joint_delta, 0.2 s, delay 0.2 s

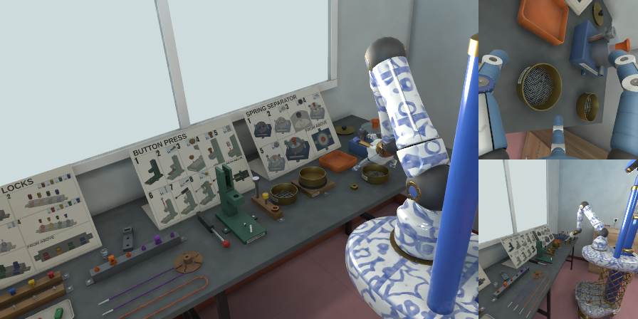R joints 21 36 -25 134 -17 -42 83, 449 -343 108, 62 -48 -62, -30 -87 38, 141, tips 0 -79 147, 68 39 147, -68 39 146. Torso joints 531. Base. Camera -285 768 828, 72 -50 -47, -61 -78 -11

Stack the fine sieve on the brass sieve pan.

R502523494494538499500499t500500500i500500499m500500500
